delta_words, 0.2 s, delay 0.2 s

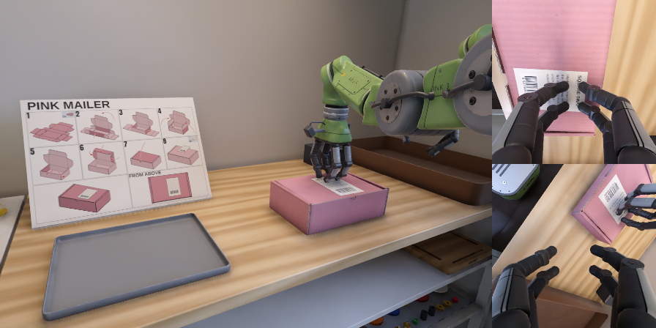R 450 173 778, -34 93 11, -87 -36 34, 50, tips 18 -33 146, 18 33 146, -18 33 147, -18 -33 146. L 226 264 780, 0 100 1, -45 -1 89, 13, tips 18 14 146, 18 -16 146, -18 -15 146, -18 14 146. Base. Camera 353, 1 29 96, 100 -3 0

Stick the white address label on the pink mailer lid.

R down 1 away 1 tipaway 0 close 1t500500500i500500500m500500500r500500500 L right 1 up 1 near 2 tipnear 1 open 3t500504502i500500500m500500501r500502501 B500500500
